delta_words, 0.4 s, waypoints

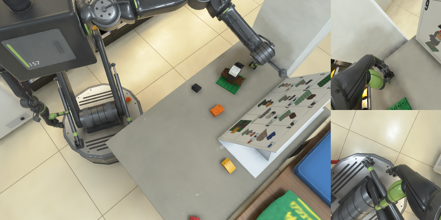R -597 1244 491, 75 63 21, -51 74 -44, 96, tips 15 -12 123, 21 106 124, 4 106 125, -13 107 122, -28 104 102. L 374 857 594, -16 98 13, -68 -1 -73, 10, tips 15 -34 124, 24 -59 125, 6 -59 125, -9 -40 60, -20 -39 54. Base. Camera 1624, -1 92 40, 100 2 0

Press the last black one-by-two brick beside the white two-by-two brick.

R right 0t500500500i500500500r500500500 L left 1 up 26 away 1 tipaway 0 close 10t502481493i498509497m500509496r500500498l500500499 B500500500
